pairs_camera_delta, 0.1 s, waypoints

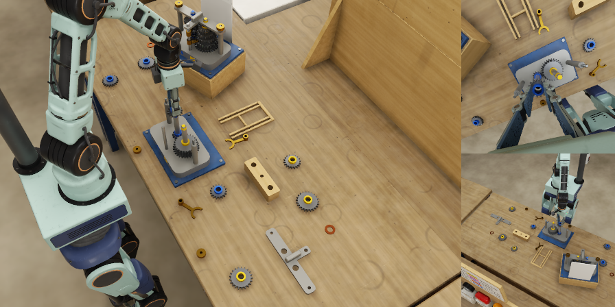R -178 -150 1466, -1 59 81, 35 76 -55, 26. Base. Camera 1301, 0 -58 -81

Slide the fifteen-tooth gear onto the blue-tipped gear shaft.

position x=+0 y=+2 z=+2 rotation rx=+0.3 ry=+0.0 rz=-0.6 grip=-26 | base forward=+0 left=+1 turn_left=+0.0
